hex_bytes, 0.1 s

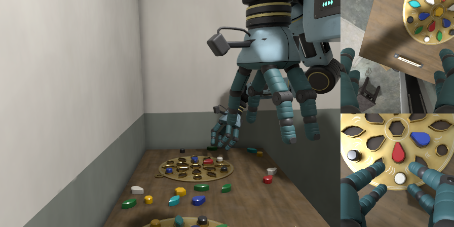R 182 299 1100, -44 88 -21, -42 0 91, 31, tips 19 -24 131, 19 23 131, -19 24 131, -19 -24 131. L 138 85 421, 0 100 0, -33 0 94, 112, tips 19 66 131, 19 -66 131, -19 -66 131, -19 66 131. Base. Camera 374, -1 15 99, 100 4 0

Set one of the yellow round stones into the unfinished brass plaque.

7058097687BD841848B47800800800800800800800800800800800800800800800800800800000800800800800800800800800800800800800800800800
